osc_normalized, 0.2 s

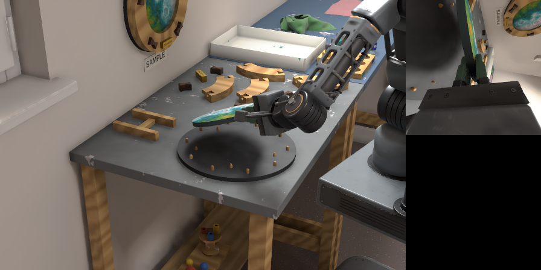R 310 310 133, 91 -19 -38, 37 -8 93, 13. Base. Camera -475 1318 749, 60 -64 -47, -73 -68 -1

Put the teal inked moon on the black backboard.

[-0.035, -0.009, -0.063, 0.000, 0.000, -0.005, 0.99, 0.000, 0.000, 0.000]
